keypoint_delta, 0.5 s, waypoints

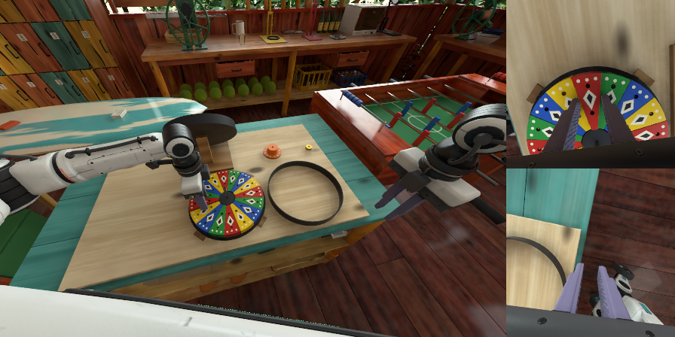R 355 412 213, 0 100 0, 29 0 -96, 25. L -169 504 296, 0 100 0, -23 0 97, 37. Base. Head 7 49. Camera 558, 0 75 66, 100 0 0

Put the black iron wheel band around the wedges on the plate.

R489519538485500495513501510 L515427506503500489498500513 B500500500
